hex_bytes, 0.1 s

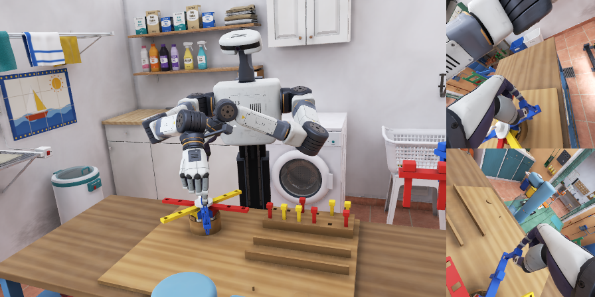R -82 398 895, 1 100 -3, 8 -3 -100, 5, tips 15 32 124, 16 60 126, 6 45 63, -10 43 56, -22 41 51. L -115 398 1160, -2 100 0, 99 2 14, 6, tips 15 -31 124, 16 -59 126, 6 -45 63, -10 -42 56, -22 -41 51. Base. Camera 570, -2 28 96, 100 8 0

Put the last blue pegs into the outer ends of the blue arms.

80080080C800800800FFF8008008008008008008008008008008008008008008008037FF80E800800800FFF800800800800800800800800800800800800800800800800800800
